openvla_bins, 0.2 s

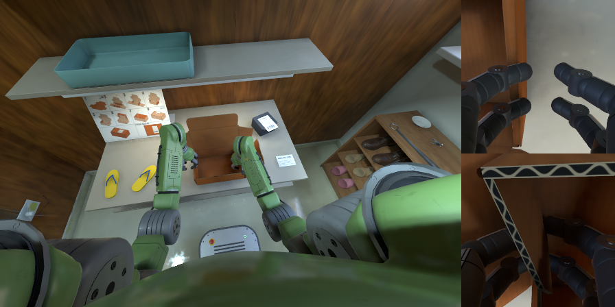R 50 63 866, -2 38 93, -99 13 -7, 0, tips 18 -3 145, 18 11 145, -18 7 143, -18 -8 144. L -211 57 783, 1 50 86, -99 13 -7, 18, tips 18 21 146, 18 -13 144, -18 -14 144, -18 21 147. Base. Camera 793, 0 -52 -86

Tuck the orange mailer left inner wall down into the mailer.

128 128 128 128 128 128 0 128 128 128 128 128 128 128 128 128 128 128 128 128 125 124 128 128 128 65 128 128 128 128 125 128 128 126 129 128 128 128 128 128 128
